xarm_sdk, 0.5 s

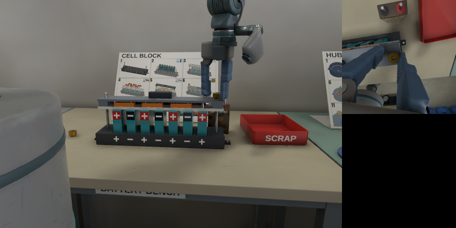R 396 -506 950, 0 0 -100, -63 -78 0, 37. Base. Camera -311 -275 1079, 96 -11 -25, -12 -99 -1
arm.set_servo_cartesian([396.0, -506.3, 950.3, -179.8, 0.1, -38.8])
arm.set_gripper_position(351)
base.move(0.0, 0.0, 0.0)

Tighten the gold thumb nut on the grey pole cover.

arm.set_servo_cartesian([399.8, -511.4, 950.3, -179.8, 0.2, -14.5])
arm.set_gripper_position(348)
base.move(0.1, -0.2, 0.0)
